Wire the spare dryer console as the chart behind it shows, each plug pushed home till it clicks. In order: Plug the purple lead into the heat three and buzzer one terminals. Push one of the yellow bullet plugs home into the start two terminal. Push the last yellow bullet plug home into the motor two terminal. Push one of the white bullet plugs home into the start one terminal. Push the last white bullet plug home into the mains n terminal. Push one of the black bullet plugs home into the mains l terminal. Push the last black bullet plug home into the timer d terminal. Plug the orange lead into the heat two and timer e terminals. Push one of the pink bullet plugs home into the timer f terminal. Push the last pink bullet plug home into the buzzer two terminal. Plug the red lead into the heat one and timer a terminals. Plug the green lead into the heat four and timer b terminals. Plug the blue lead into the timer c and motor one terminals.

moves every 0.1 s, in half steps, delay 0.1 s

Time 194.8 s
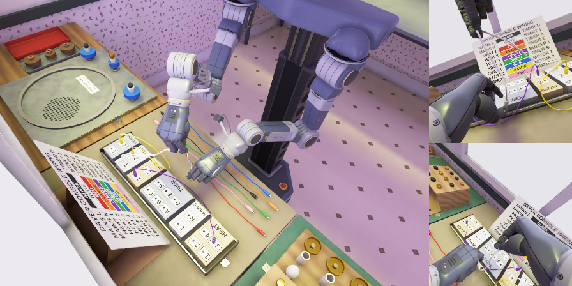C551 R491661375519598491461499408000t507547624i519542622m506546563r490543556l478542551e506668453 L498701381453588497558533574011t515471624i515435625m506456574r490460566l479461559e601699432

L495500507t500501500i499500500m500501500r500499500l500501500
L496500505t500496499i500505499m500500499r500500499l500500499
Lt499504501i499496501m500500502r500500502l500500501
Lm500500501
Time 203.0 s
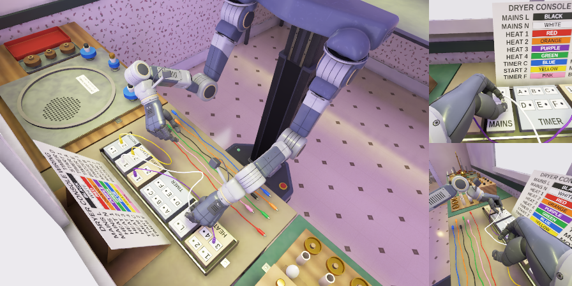C551 R481684410561579496494500400015t515526625i515568625m506543574r490540566l478539560e502685475 L497709350451583527550501586000t516463624i516443626m507455563r490457556l478458551e585694414

L502508501
L503510503
L503512503t501485495
L501514503
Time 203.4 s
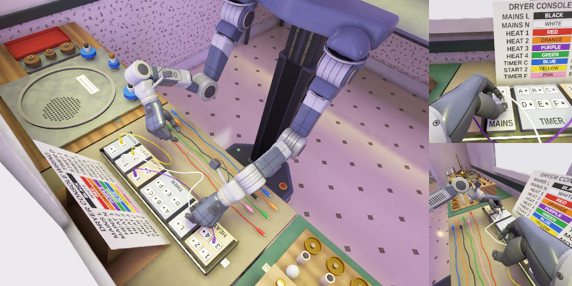C551 R481684410561579496494500400015t515526625i515568625m506543574r490540566l478539560e502685475 L497710350450582527550502587000t517463624i516443626m507455563r490457556l478458551e585694414

L501514503
hold
hold
L503508503t499492498i501508498
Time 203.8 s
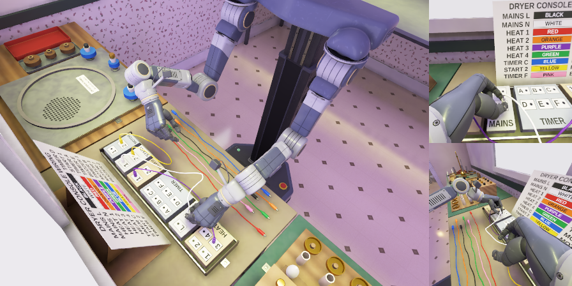C551 R481684410561579496494500400015t515526625i515568625m506543574r490540566l478539560e502685475 L497710350450582527550502587000t518463624i516443626m507455563r490457556l478458551e585694415

L502504505t499500500i500501500
L500502504t500502500i500499500
L501500503t500503500i500498500
L499494502t500504499i500496499
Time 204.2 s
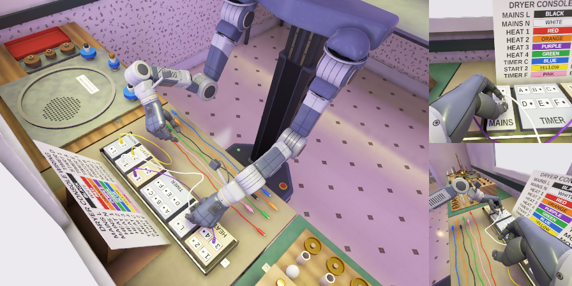C551 R481684410561579496494500400015t515526625i515568625m506543574r490540566l478539560e502685475 L497710350451583527550501587002t517465624i516441626m507455563r490457556l478458551e585694415

L499488502t500503500
L499482504i499497500m500500502r500501501l500501501
L499480504t499501500m500499504r500501502
L499484502t498501500m500501504r500502506l501502505
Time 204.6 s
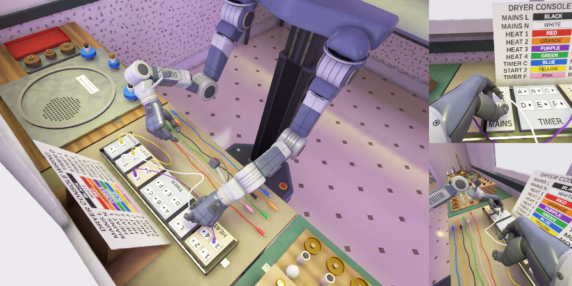C551 R481684410561579496494500400015t515526625i515568625m506543574r490540566l478539560e502685475 L497708351451583527550501587008t517469624i515437626m507455564r490457556l478459551e585694414

L501490503m500501507r500501504l501501504
L501494503r500502507l501501506
Lm499499504
Lm499500502r500501504l500501504
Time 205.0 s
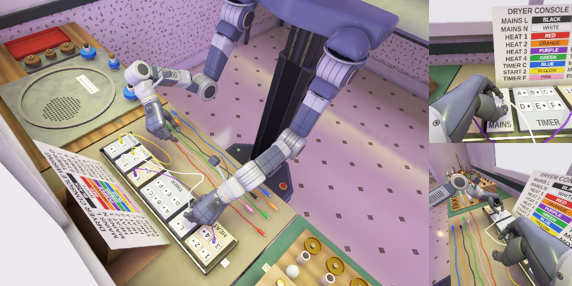C551 R481684410561579496494500400015t515526625i515568625m506543574r490540566l478539560e502685475 L497706351451583527550501587008t515469624i515437626m507456571r490459563l479460557e584693414

Lm500500502r500500502l500500502
Lt500497501i501506500m500501503l500500501
L500500500i501507500
L500502500t500496500i501507499
Lt500494500i501507500
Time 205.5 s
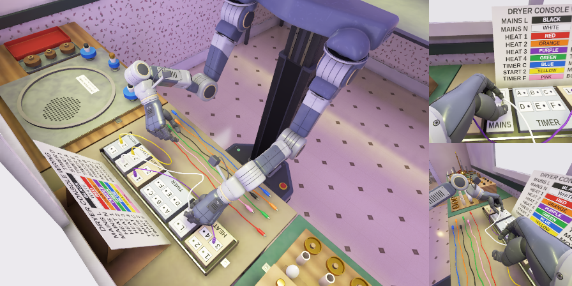C551 R481684410561579496494500400015t515526625i515568625m506543574r490540566l478539560e502685475 L497706351451583527550501587004t515468625i516441626m506457574r490460566l478461559e584693414

L501500503t500494500i501506500
hold
Lt500497498i501505498
L502502501t500491497i501510497m500500498r500500499l501500499
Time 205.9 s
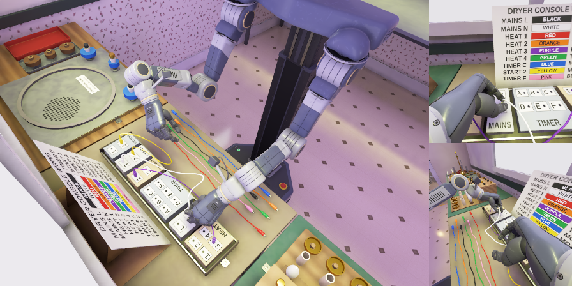C551 R481684410561579496494500400015t515526625i515568625m506543574r490540566l478539560e502685475 L496706351451583527550501587000t516464625i517445626m506457574r490460566l478461559e584693414

Lt500486495i502516494m500500497r500500497l501500497
Lt500485495
Lm500500497r500500497
Lm500500497r500500497l500500498
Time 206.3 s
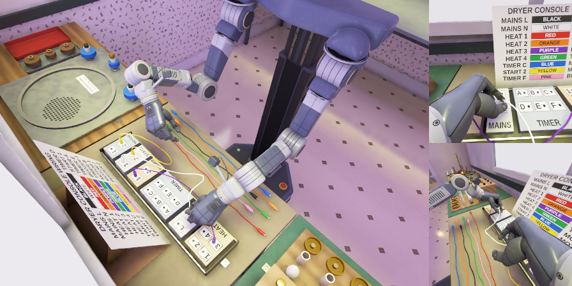C551 R481684410561579496494500400015t515526625i515568625m506543574r490540566l478539560e502685475 L496707351451583527550501587000t515463625i516447626m506457572r490460563l479461557e584693414

Lm500500497l500500498
hold
L502502501t501485496m500500497r500500497l501499498
L503506499
L503510499m500500497l500499498
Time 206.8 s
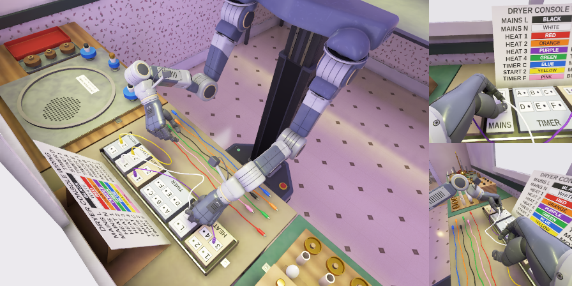C551 R481684410561579496494500400015t515526625i515568625m506543574r490540566l478539560e502685475 L496707350450582527550502587000t515463625i516448626m506456567r490460560l479460554e584693414

L504516501t501485495m500500497r500499498l500500498
L505522504
L505526504m500499498l500499498
L505530504r499499499l500499499
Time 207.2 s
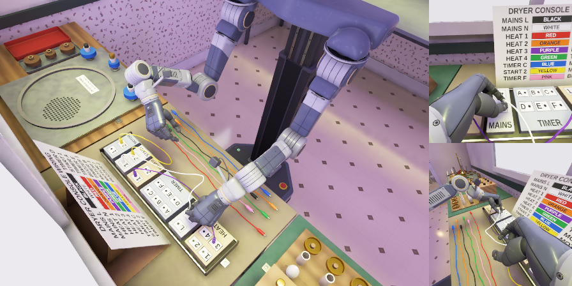C551 R481684410561579496494500400015t515526625i515568625m506543574r490540566l478539560e502685475 L497708350450582527550502587000t516463625i516447626m506456564r491459557l479460552e585693414

L505526504
L505526504
Lm500499499r500498499
hold
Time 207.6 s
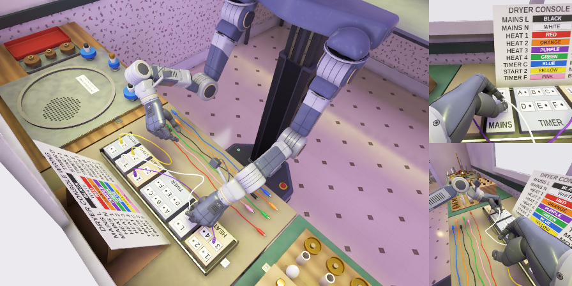C551 R481684410561579496494499400015t515526625i515568625m506543574r490540566l478539560e502685475 L497708350449582526550503587000t517463625i516447626m506455563r490458557l478459551e585694414

hold
R489498500502506501500t501503499i500498499 L503516503501502498500t499488496i502513496m500500501r500500501
R476498501501512503500t501508498i501493499m500500499r500500499l500500499 L503508503501500498500t498496498i500503499m500501505r500502503l500500503
R454498503500518504500t501503499i500499500m500500501r500499500l501500500 L501504503t498505499i499492499m500502508r500503506l501502507
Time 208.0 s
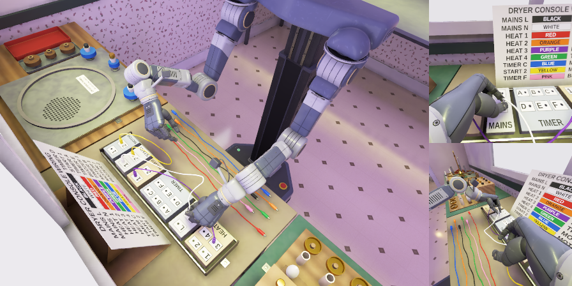C551 R479684410561579495491500400013t515527624i516567625m506543574r490540566l478539560e502685475 L497708350449582527550503586000t517463625i516447626m506455563r490457556l478459551e585694414

R436498504500522504500t500506499i500495499m500500499r500500499l500500499 L501500503500500500500t498508499i499489499m500500506r500502508
R429498506500524504500t501510497i501491497m500500497r500500497l501500497 L502500501t498508500i499487499m500500504l500501503
R426498507500526504500t500499500i500499500m500500501r500501500l500501500 L503496499t499506500m500500502r500500504l500500502
R424498506500526504500t500503499i500496499m500500499r500500499l500500499 L507488499t499502500i499497500m500500502r500500502l500500502
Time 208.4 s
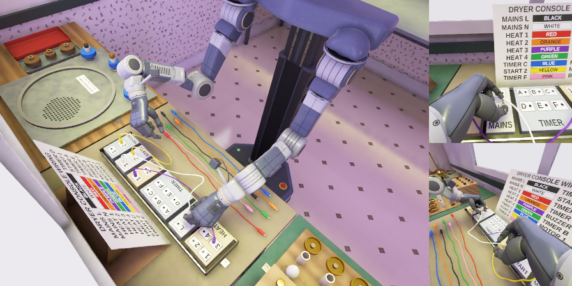C551 R465684410557581485474500403000t516536622i516560623m506543572r490540564l479539558e498683476 L497709350449582527550503587010t515471624i516436625m506456571r490460564l479461557e585694415

R422498506500526504500t499495502i499505502m500500502r500500502l500500502 L512480498m500500502
R422498506500526504500t500503500i500497500m500500499r500500499l500500499 L517468494t500499500m500500502
R424498506503526503500t499494502i499504502m500500502r500500502l500500501 L525458491499500497500
R425500504503526503500i499503501r500500501 L529450497495502491500i500501500
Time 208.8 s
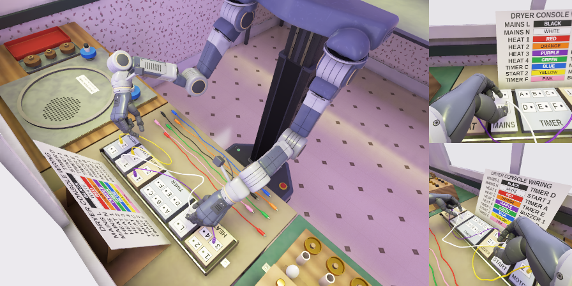C551 R447684411551582475455500410002t516535623i516561625m506543573r490540565l479539558e493680476 L499703349449582526550503587011t515471624i515434625m506456573r490460566l479461559e585693414

R426502503502524505500 L529450507490502483500m500500501
R432512498502524505500 L534458518484504474500
R439528491502522505500 L538470528483506472500
R465548480501516503500 L543486532482504469500
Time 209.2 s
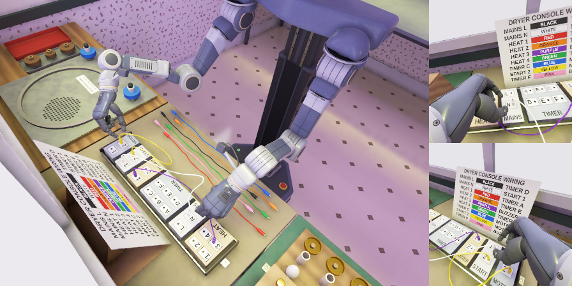C551 R430686410543584468440500420010t515529625i515565626m506543574r490540566l478539559e487676476 L507694351462591519552504585011t515471624i515435625m506456574r490460566l479461559e584692411

R492562471499508502500 L544498535480504468500
R512564470499504502500 L546504536480506470500
R519558473 L547508534481506471500
R521548480 L547512534481506471500
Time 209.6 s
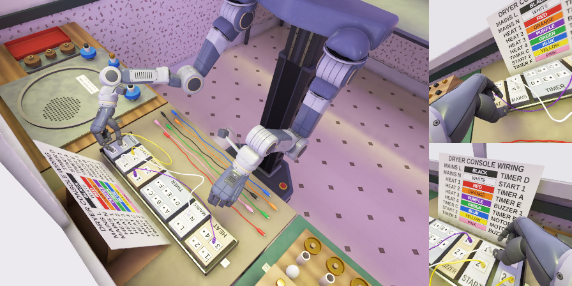C551 R428700404541585466435500424010t515529625i515565626m506543574r490540566l478539559e489677476 L518694357485599505556504583011t515471624i515435625m506456574r490460566l479461559e586694414

R519536486 L547512534480506470500
R514522491 L546512536480504470500
R510512496 L546512536480504470500
L545514533480506470500
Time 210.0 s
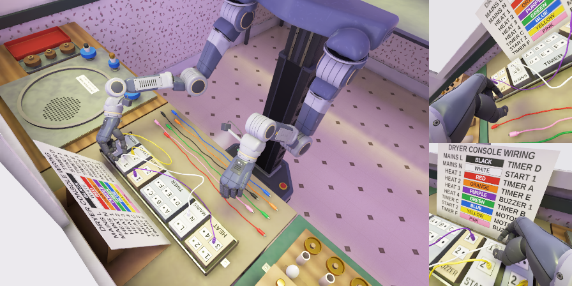C551 R431707401540585466435500424010t515529625i515565626m506543574r490540566l478539559e492680476 L529697364507599490560504580011t515471624i515435625m506456574r490460566l479461559e591696419

R502500501 L545514533479506472500
L547516534479504472500
L547518534477504471500
L543526532477506471500
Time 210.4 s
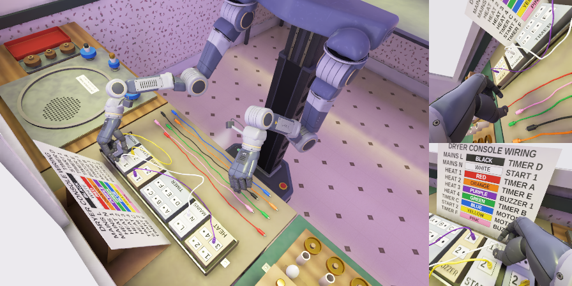C551 R431708401540585465435500424010t515529625i515565626m506543574r490540566l478539559e493680476 L540700371528592473563503577011t515471624i515435625m506456574r490460566l479461559e599699427

L538534528476506473500
L533542524476504473500
L529550520476504473500
L519552516476504473500
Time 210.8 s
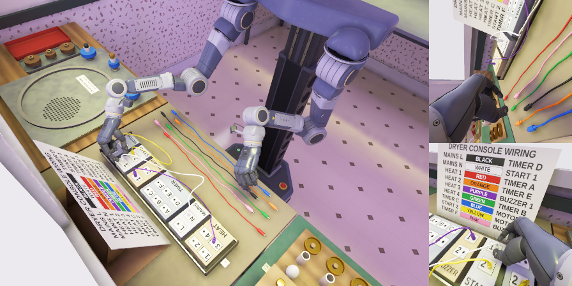C551 R431707401540585465435500424010t515529625i515565626m506543574r490540566l478539559e493680476 L548708376544578456567504574011t515471624i515435625m506456574r490460566l479461559e610699437

L514550512477504476500
L510542508480504479500
L506534507483504483500
L503522503490502492500
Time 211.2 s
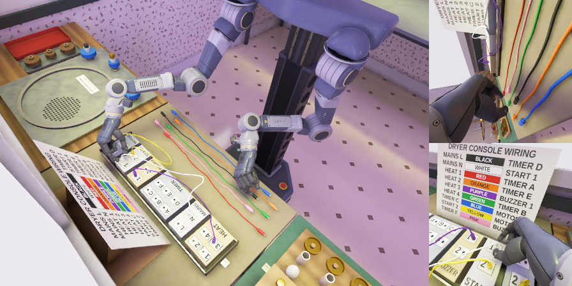C551 R431707401540585465435500424010t515529625i515565626m506543574r490540566l478539559e493680476 L551717378555560443570503571011t515471624i515435625m506456574r490460566l479461559e617698441

L504512501
hold
L504502501
hold
